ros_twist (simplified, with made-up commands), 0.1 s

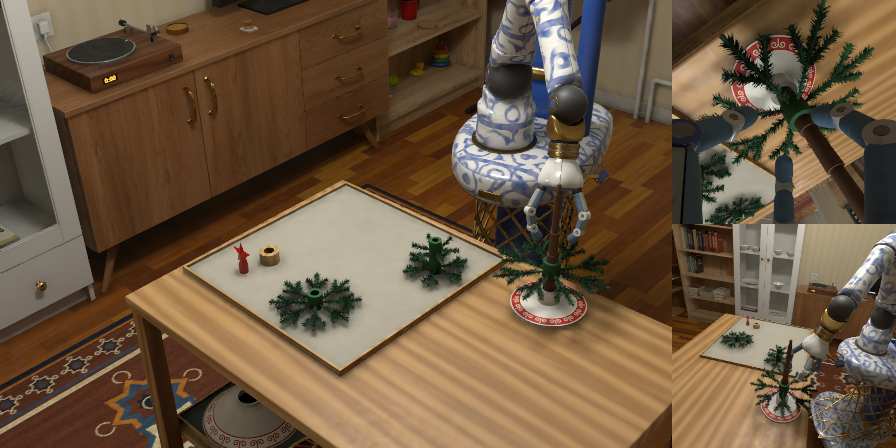R 483 291 147, 39 11 -92, 88 25 40, 56, tips 0 -36 146, 31 18 146, -31 18 146. Base. Camera 1951 726 1123, -71 -46 -53, -51 86 -5

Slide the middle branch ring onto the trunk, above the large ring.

twist: {linear: {x: -0.020, y: -0.156, z: 0.074}, angular: {x: -0.01, y: 0.02, z: -0.09}}
gripper: {position: 0.056}
thumb: {thumb_x: 0.000, thumb_y: 0.000, thumb_z: 0.000}
index: {index_x: 0.000, index_y: 0.000, index_z: 0.000}
middle: {middle_x: 0.000, middle_y: 0.000, middle_z: 0.000}
cmd_vel: {linear: {x: 0.000, y: 0.000}, angular: {z: 0.00}}
